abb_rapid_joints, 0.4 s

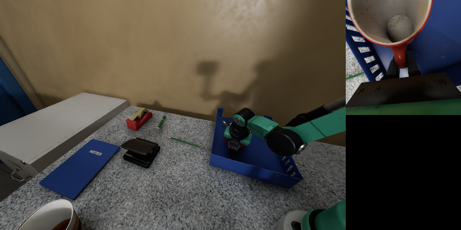R joints -2 16 152 -19 81 -117, 281 -45 792, 17 -31 -94, -86 -50 1, 14. Camera 81 302 1147, 76 -36 -55, -42 -91 0
MoveAbsJ [-2.2,16.4,152.1,-18.6,80.9,-116.6], vmax, fine, tool0;
g_MoveTo 13.9;

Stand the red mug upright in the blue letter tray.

MoveAbsJ [-1.8,17.0,152.3,-17.9,81.0,-117.1], vmax, fine, tool0;
g_MoveTo 41.9;
